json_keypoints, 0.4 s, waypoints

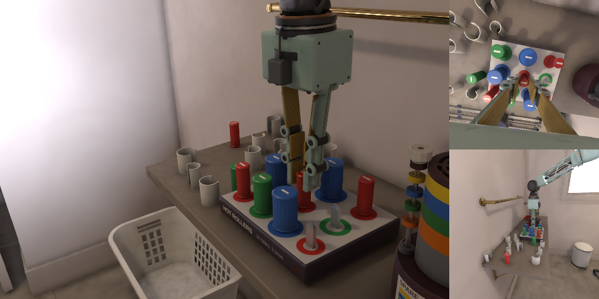R 1050 -273 108, 0 0 -100, 4 -100 0, 25. Camera 635 -748 439, 44 80 -41, 86 -51 -7
{"arm": {"points": [1049.9, -272.5, 228.4, 1049.4, -249.8, 108.4, 1051.5, -295.3, 108.4]}}

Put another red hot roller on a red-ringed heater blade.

{"arm": {"points": [1050.2, -272.6, 225.6, 1049.0, -242.3, 105.6, 1051.8, -303.0, 105.6]}}
